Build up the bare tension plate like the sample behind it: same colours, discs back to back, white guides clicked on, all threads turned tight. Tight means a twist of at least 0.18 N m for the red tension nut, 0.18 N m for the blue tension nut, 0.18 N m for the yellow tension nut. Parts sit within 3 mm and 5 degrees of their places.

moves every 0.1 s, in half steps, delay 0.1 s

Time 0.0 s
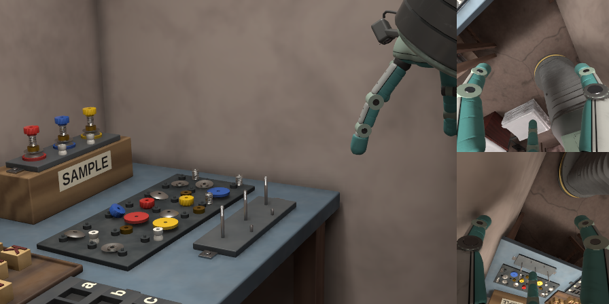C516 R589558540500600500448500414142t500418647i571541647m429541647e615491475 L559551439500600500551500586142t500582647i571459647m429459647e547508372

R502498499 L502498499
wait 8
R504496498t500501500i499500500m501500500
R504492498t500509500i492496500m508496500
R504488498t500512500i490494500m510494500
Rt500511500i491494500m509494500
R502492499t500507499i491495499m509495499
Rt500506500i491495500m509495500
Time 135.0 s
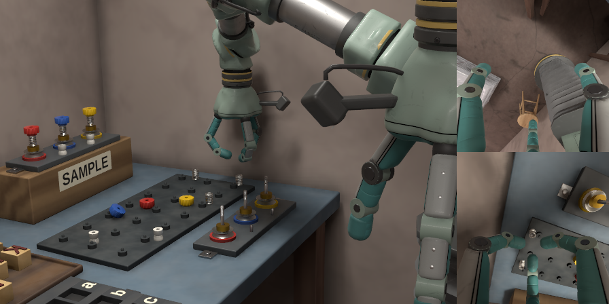C516 R506599587500600500437500423027t500478633i519511633m481510633e507506525 L540551363500600500442500581142t500582647i571459647m429459647e597508325

hold
R503508501t500501499i498499499m502500499
R503522501t500504498i495497497m505498497
R503542501t500501499i499499499m501499499
R503556501t500503499i497498498m503498498
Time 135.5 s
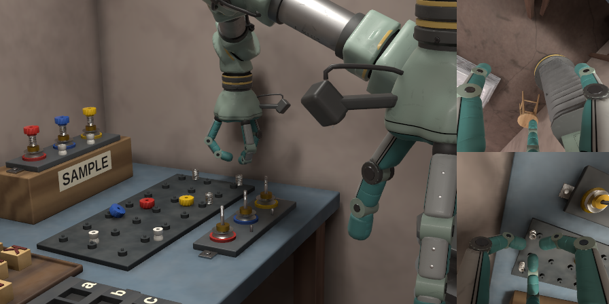C516 R507602587500600500437500422021t500481631i516509631m484509631e507508526 L540551363500600500442500581142t500582647i571459647m429459647e597508325

R503556501t500501502i500500502m500500502
R504544498t500501500i499499500m501499500
R504526498t500499501i501501502m499501502
R504512498t500500501
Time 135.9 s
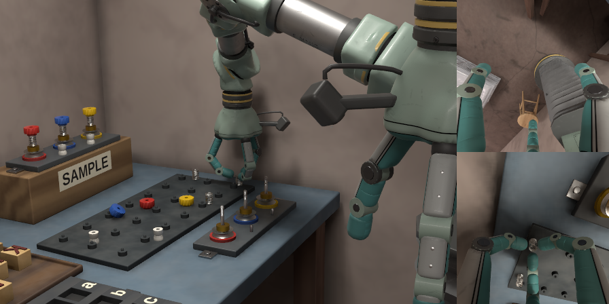C516 R507610587500600500437500423020t500482632i515509632m484509632e506512529 L540551363500600500442500581142t500582647i571459647m429459647e597508325

Rt500500501
hold
hold
hold
Rt500505500i495497500m504497500
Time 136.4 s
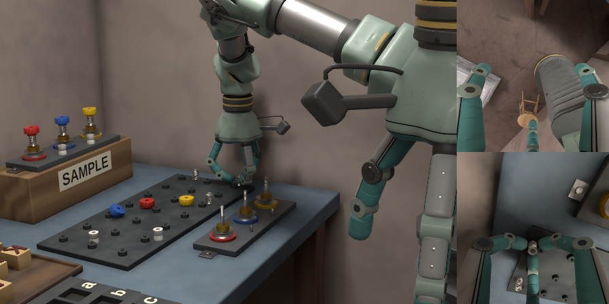C516 R507611587500600500437500423021t500481633i516509633m484510633e506512529 L540551363500600500442500581142t500582647i571459647m429459647e597508325

hold
Rt500505500i495497500m505497500
Rt500505500i495497500m505498500
Rt500500499i499499499m501500499
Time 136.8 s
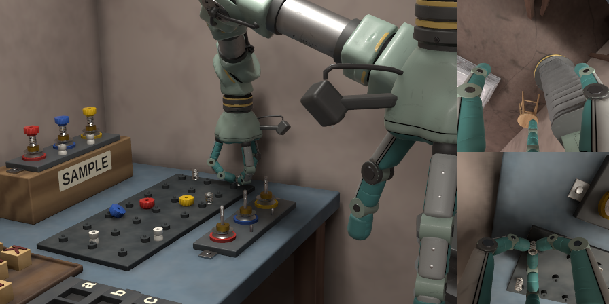C516 R507611587500600500437500423011t500487633i511507634m488507634e506512529 L540551363500600500442500581142t500582647i571459647m429459647e597508325

Rt500501498i496498497m503498497
Rt500503497i494497495m506496495
Rt500505497i493496495m508496495
R503490501m507496495
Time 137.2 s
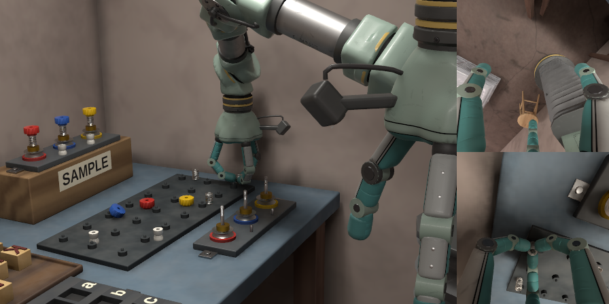C516 R507611587500600500437500423010t500487632i510506632m488506632e506512529 L540551363500600500442500581142t500582647i571459647m429459647e597508325

R503480501
R502462499
R504440498498504501500
R507418487500512500500i494498496
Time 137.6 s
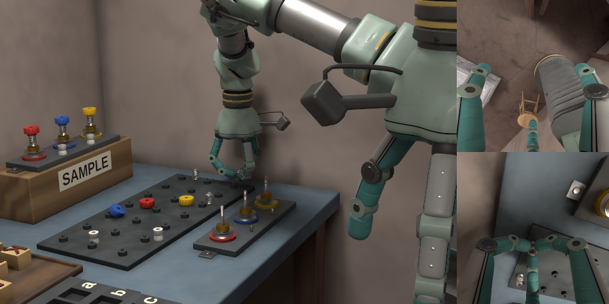C516 R507608587500600500437500423009t500487632i511505632m488506632e506511528 L540551363500600500442500581142t500582647i571459647m429459647e597508325

R515402469500522500500
R524410444500528500500
R536434415500532500500e493444415
R545462394500534500500e490452410
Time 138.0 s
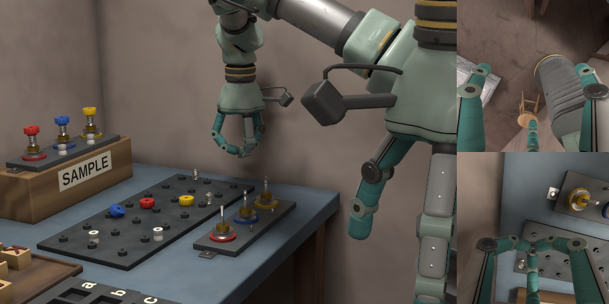C516 R509595582500600500428500430009t500487632i510506632m488506632e506504521 L540551363500600500442500581142t500582647i571459647m429459647e597508325

R548482383500534500500e488462406
R547496388498532501500e487472414
R539504404500526500500e489486429
R530512429499518498500
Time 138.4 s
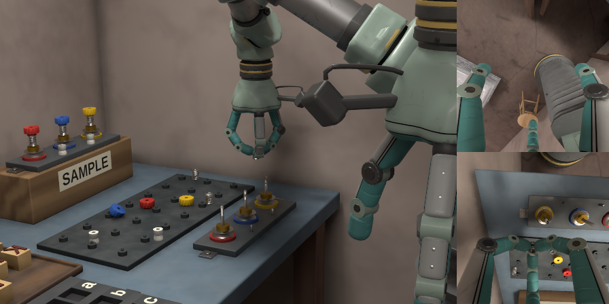C516 R516592562499600501416500446009t500487632i510506632m488506632e504496504 L540551363500600500442500581142t500582647i571459647m429459647e597508325

R519516456499510498500
R513518477
R507512492498502501500
R505506497
